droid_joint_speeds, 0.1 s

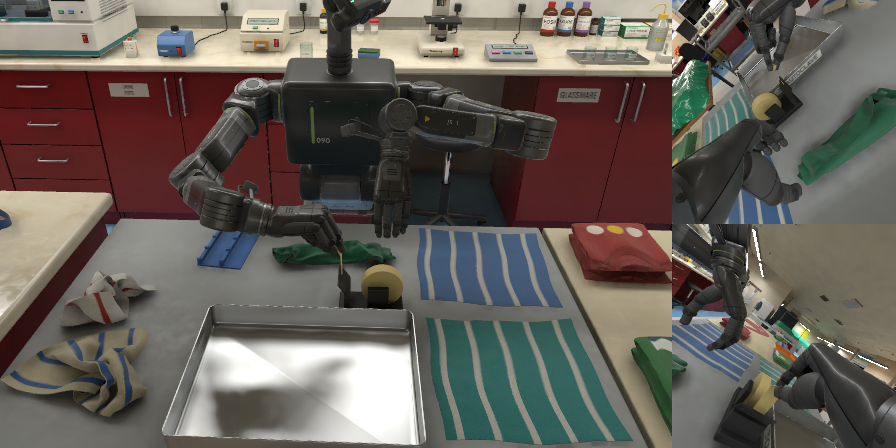R joints 84 18 -52 56 124 -68 -65, 624 20 943, 0 62 -78, 1 78 62, 0, tips 15 40 125, 17 53 126, 6 45 63, -10 43 56, -22 42 51. L joints 104 42 -78 124 71 -93 75, 451 111 904, -14 1 -99, -99 9 14, 58, tips 15 -10 125, 21 -83 126, 4 -84 125, -13 -84 122, -28 -86 110. Torso joints 170. Base. Camera 1513 63 1520, -86 -4 -51, -5 100 0

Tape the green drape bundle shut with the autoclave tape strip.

[0.04, -0.02, 0.01, -0.02, -0.01, -0.01, 0.03, 1.00, 0.000, 0.000, 0.000, 0.000, 0.000, 0.000, 0.000, 0.000, 0.000, 0.000, 0.000, 0.000, 0.000, 0.000, 0.000, 0.00, 0.00, 0.00, 0.00, 0.00, 0.00, 0.00, 0.39, 0.000, 0.000, 0.000, 0.000, 0.000, 0.000, 0.000, 0.000, 0.000, 0.000, 0.000, 0.000, 0.000, 0.000, 0.000, 0.000, 0.000, 0.000, 0.00]
